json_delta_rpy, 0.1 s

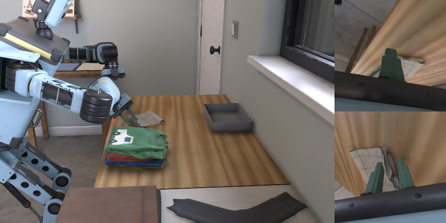R 477 -107 34, 55 13 -82, -80 -18 -57, 26. L 418 115 100, 9 -39 -92, 97 25 -1, 0. Base. Camera 392 -1480 602, 17 92 -36, 98 -18 0

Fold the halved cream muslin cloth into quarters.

{"right": {"position": {"x": -5.0, "y": -1.8, "z": 5.4}, "rotation": {"roll": -0.3, "pitch": 1.9, "yaw": 0.0}}}
